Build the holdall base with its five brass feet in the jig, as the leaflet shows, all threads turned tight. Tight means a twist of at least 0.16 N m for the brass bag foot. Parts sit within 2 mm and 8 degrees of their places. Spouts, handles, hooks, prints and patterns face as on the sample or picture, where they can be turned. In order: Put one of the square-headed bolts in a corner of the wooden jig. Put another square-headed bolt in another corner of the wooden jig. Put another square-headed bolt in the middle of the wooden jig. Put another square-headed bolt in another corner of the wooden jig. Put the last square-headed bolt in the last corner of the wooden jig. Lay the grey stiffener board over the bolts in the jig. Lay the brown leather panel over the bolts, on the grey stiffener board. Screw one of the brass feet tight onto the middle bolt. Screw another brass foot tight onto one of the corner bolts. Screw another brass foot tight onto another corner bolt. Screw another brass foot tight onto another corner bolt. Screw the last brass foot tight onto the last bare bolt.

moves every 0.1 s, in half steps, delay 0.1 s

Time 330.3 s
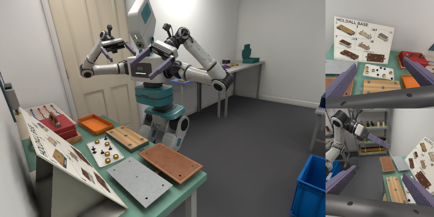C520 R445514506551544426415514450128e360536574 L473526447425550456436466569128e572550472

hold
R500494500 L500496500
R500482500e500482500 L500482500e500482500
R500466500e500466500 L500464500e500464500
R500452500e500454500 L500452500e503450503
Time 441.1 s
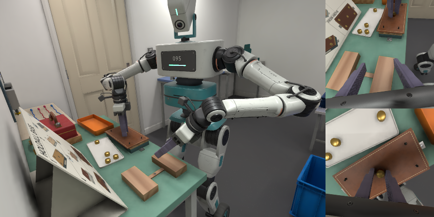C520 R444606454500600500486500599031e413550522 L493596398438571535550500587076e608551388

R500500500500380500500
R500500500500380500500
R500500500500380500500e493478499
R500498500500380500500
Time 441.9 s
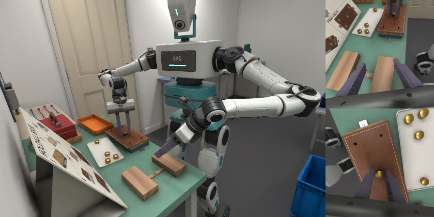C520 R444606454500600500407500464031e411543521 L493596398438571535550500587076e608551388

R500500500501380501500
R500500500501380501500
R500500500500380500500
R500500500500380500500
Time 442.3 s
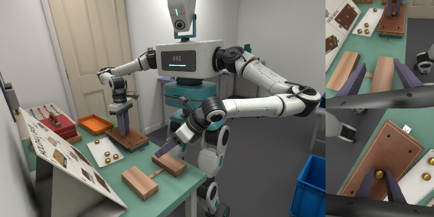C520 R444606454499600500470500404031e410540521 L493596398438571535550500587076e608551388

R500500500500380500500
R500500500500380500500
R500500500500382500500e497482497
R500500500500380500500
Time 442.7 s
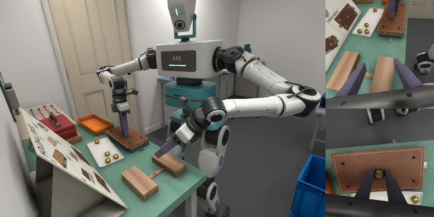C520 R444606454500600500557500418031e410538521 L493596398438571535550500587076e608551388

R500498500501380501500
R500498500501380501500
R500500500500390500469
R500500500500434500500
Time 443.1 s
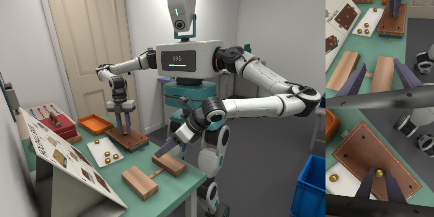C520 R444606454500600500600500493031e409535520 L493596398438571535550500587076e608551388

R500500500500482500500
R500500500500506500500
R500500500500520500500
R500500500500554500500
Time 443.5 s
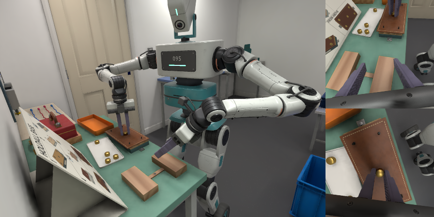C520 R444606454500600500598500519023e409535520 L493596398438571535550500587076e608551388

R500500500500590500500
R500500500500606500500
R500500500500608500500
R501500499499610499500
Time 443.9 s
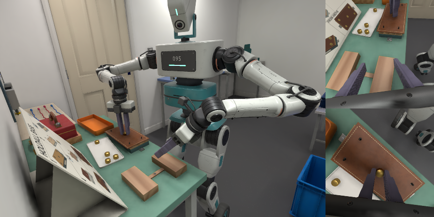C520 R444606454500600500593500463022e410536521 L493596398438571535550500587076e608551388

R501500499499610499500
R501502499500610500500e500504500
R501502499500610500500
R503502497499610499500
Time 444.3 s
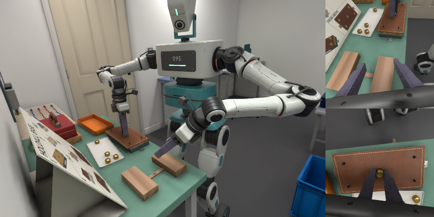C520 R444606454500600500536500407023e410538521 L493596398439571535550500587076e608551388

R503502497497610500500
R503502497497610500500
R501502496499602499500
R500500497499566499500
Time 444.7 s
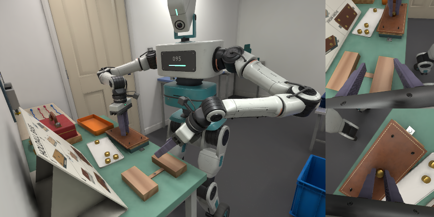C520 R444606455499600500457500410023e410540521 L493596398438571535550500587076e608551388

hold
R497500497
hold
R499500499499508501500
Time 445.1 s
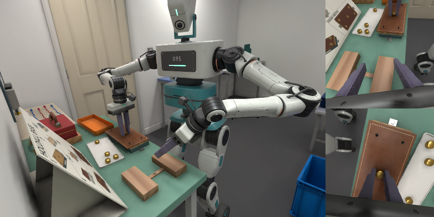C520 R444606454500600500433500426022e411542521 L493596398438571535550500587076e608551388

R499500499499548501500
R499500499500588500500
R499500499499608499500
R499502499500612500500
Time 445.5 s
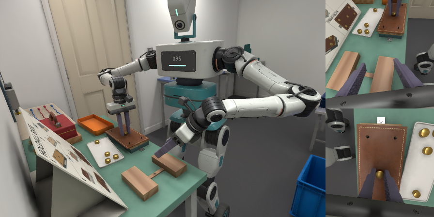C520 R444606454500600500413500451023e411543521 L493596398438571535550500587076e608551388

R499502499500612500500
R499502499500612500500
R500502500500612500500e503508500
R501500501500604500500
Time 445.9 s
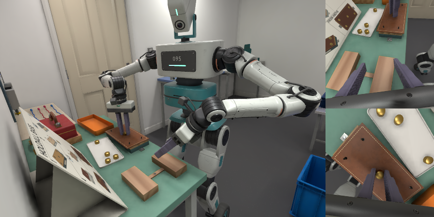C520 R444606454500600500405500532023e412546522 L493596398438571535550500587076e608551388

R503500500500566500500
R503500500500524500500
hold
hold
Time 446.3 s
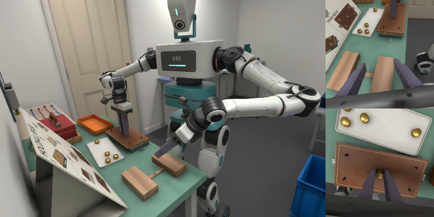C520 R444606454499600500432500573023e412547522 L493596398439571535550500587076e608551388

R501500499499546499500
R501500499499592499500
R501500499499612499500
R503500497500612500500
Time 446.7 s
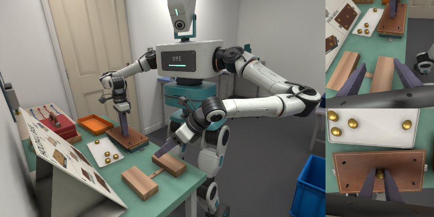C520 R444606454500600500459500591023e413548522 L493596398438571535550500587076e608551388

R503500497500612500500
R501500496499614499500
R500500497497612500500
R500502497499604501500
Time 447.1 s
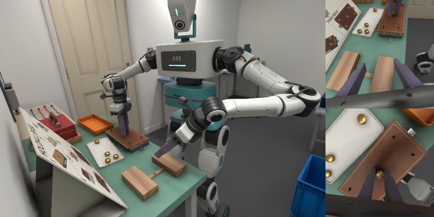C520 R444606454500600500540500592023e414552522 L493596398438571535550500587076e608551388

R498500496500568500500
hold
hold
hold
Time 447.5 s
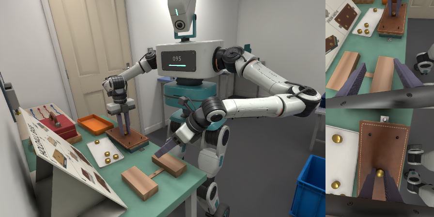C520 R445606454500600500579500562023e415555521 L493596398438571535550500587076e608551388

R497500500499494501510
R497500500499480501509
R499500499500448500500
R499500499500414500500e492478500
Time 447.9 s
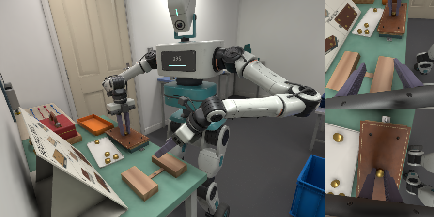C520 R445606454500600500575500566023e415555522 L493596398438571535550500587076e608551388

R499500499500400500500
R499498501499400501500
R501500501500400500500
R500498500500398500500
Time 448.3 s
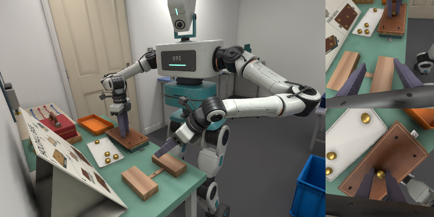C520 R444606454500600500516500599031e414550522 L493596398438571535550500587076e608551388

R499498499500398500500
R500500500500408500469
R500500500500446500500
R500500500500486500500
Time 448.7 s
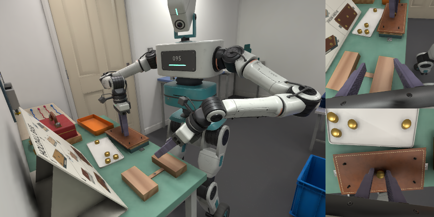C520 R444606454500600500446500584031e413548522 L493596398438571535550500587076e608551388

R500500500500508500500
R501500499500520500500
R501500499499552499500
R501500499499586499500
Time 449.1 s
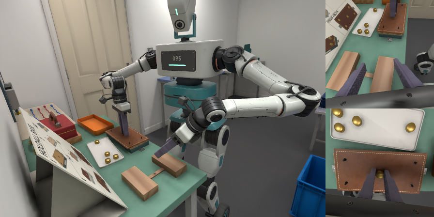C520 R444606454500600500445500583023e413548522 L493596398438571535550500587076e608551388

R503500497500604500500
R503502497500600500500
R501502496497564500500
hold
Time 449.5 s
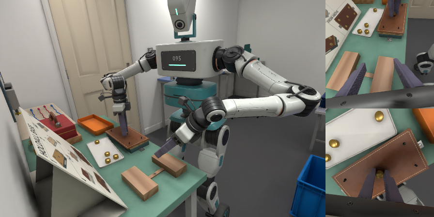C520 R444606454500600501508499600023e414551522 L493596398438571535550500587076e608551388

hold
hold
R500500497500546500500
R500500497500590500500e503508497
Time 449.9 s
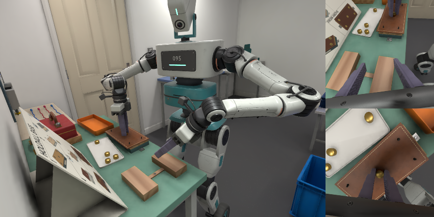C520 R444606454500600500518500598023e414551522 L493596398438571535550500587076e608551388

R501500496497604500500
R500500497497600500500
R497500497500564500500
R499500499500524500500
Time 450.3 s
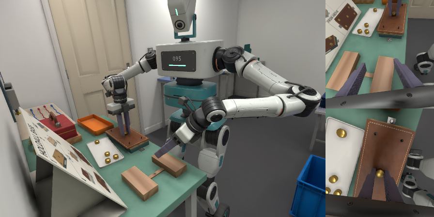C520 R445606454500600499576501565023e415554522 L493596398438571535550500587076e608551388

hold
hold
R499500499500502500510
R499500499500502500509
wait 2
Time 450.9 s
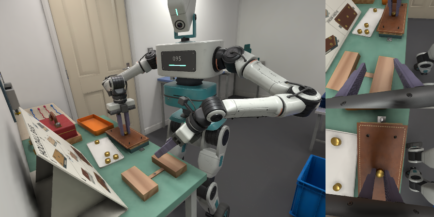C520 R444606454500600500582500557022e415554522 L493596398438571535550500587076e608551388

hold
hold
R500500500500492500500
R500500500500454500500
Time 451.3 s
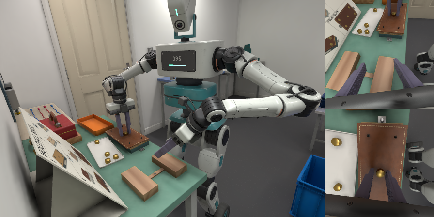C520 R444606454500600500582500557031e415554522 L493596398438571535550500587076e608551388

R500500500500412500500
R500500500500392500500
R500500500500388500500
R501500501500388500500
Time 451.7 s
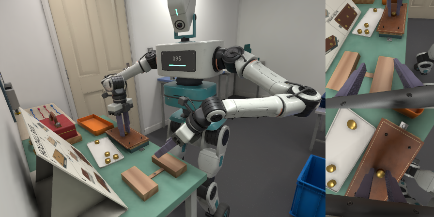C520 R444606454500600500541500591031e414552522 L493596398438571535550500587076e608551388

R500500500499390501500
R500500500499390501500
R500498500500388500500
R500498500501388501500
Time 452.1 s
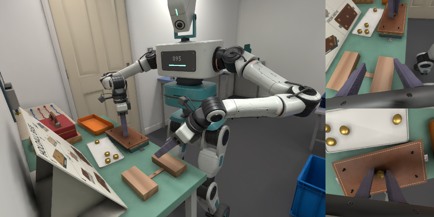C520 R444606454500600499460500591031e413548522 L493596398438571535550500587076e608551388

R500500500500396500484
R500500500500438500500
R500500500500484500500
R500500500500508500500
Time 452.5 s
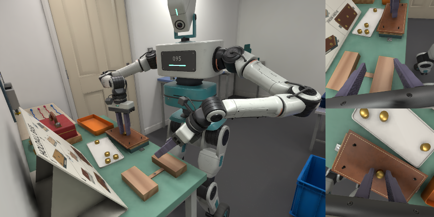C520 R444606454500600500411500545031e412546522 L493596398438571535550500587076e608551388

R500500500500518500500
R501500499500544500500
R501500499500570500500e500504500
R501502499499582499490
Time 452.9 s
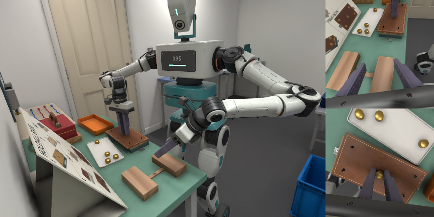C520 R444606454499600500419500559023e412547522 L493596398438571535550500587076e608551388

R503502500499582499500
R503502500499582499500
R503502497500580500500
R503502497500552500500
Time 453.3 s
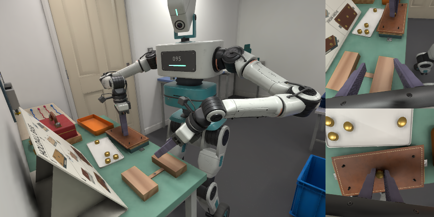C520 R444606454499600500466500594023e413548522 L493596398438571535550500587076e608551388

hold
R501500496499504499500
hold
hold
